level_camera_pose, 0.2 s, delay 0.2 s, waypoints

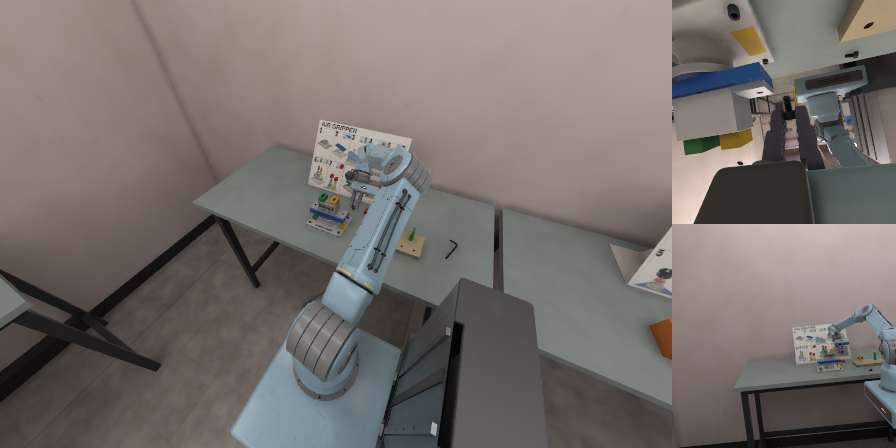R 64 570 637, -32 67 -67, 90 -1 -43, 12. Camera 684, 0 73 68, 100 0 0
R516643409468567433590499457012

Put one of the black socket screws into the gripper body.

R507643409464553423590500457000
